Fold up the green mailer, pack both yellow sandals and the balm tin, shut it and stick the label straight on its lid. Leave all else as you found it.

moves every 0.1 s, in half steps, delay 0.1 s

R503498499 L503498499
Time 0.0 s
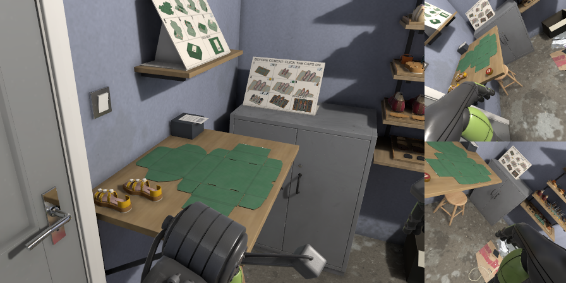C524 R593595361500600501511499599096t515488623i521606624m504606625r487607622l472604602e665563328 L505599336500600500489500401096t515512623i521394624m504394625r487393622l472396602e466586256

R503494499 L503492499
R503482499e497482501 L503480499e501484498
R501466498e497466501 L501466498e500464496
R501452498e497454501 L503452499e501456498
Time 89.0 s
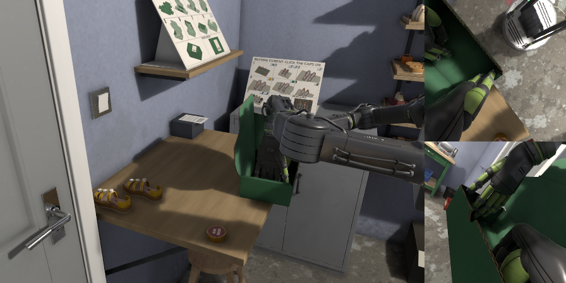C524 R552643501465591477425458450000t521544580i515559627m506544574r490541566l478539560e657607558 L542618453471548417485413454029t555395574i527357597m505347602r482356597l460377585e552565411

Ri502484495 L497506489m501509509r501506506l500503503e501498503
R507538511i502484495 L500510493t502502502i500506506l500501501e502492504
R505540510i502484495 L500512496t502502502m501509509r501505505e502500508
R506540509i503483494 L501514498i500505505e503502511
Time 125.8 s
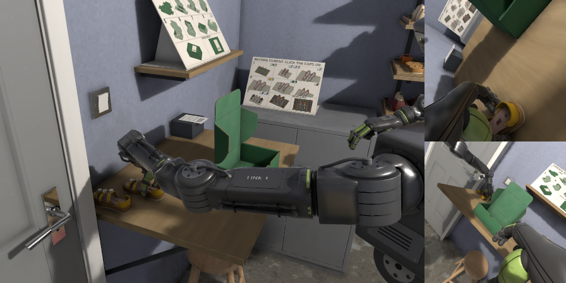C524 R627612497466594502406466506072t515503624i524590626m506590625r490540566l478539559e732569463 L453639479480598508451497413049t515491625i524423627m506431625r490460566l478461560e494589399

Lt501475496i499515498m500511497r500500497
Lr500500497l501499497
Lt501477496i500508499m499509498r500499498l501500498
L498512492t501477495m499511497r500499497l500500498
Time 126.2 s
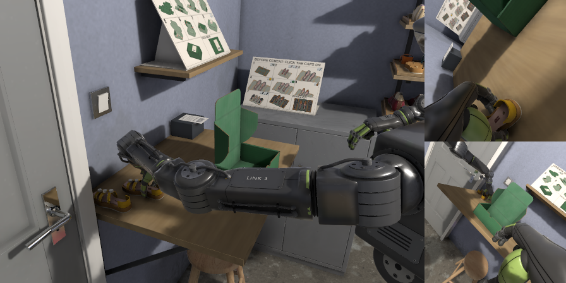C524 R627612497466594502406466506072t515503624i524590626m506590625r490540566l478539559e732569463 L452640478479598506451495413033t516483624i523433624m507437623r490459562l479460557e494589399

L502486492l500500498
L508456491m500512496r500499497l500500498
L513428494t500484497i500504500m500512496l500499498
L517424492t499488498i500503500m500511496r500499497l500499498
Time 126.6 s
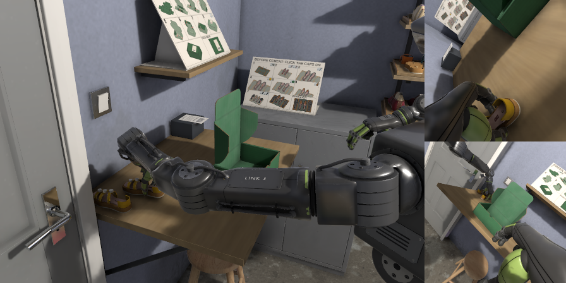C524 R626612497466594502406466506072t515503624i524590626m506590625r490540566l478539559e732569463 L453636477479598505451494413030t516480624i523433624m506436625r490458559l479460554e493587396

L513452494t499487498m499512495l500499498
L506482499t499484497i499504499l500499498
Lt500481496i499505499m499513494
Lt500480495m499514493
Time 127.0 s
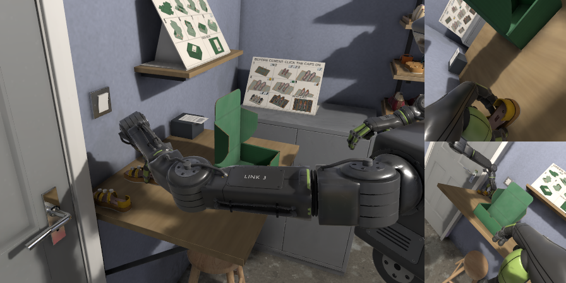C524 R627612497466594502406466506072t515503624i524590626m506590625r490540566l478539559e732569463 L455626476479598505451494413031t516481624i524433625m506436625r490457556l478459552e492584393

L505496496500498500500t500477495i499509498m499517493
L532490487500488500500e487496459
L559486477500476500500e482494430
L578482473500470500500e485494425
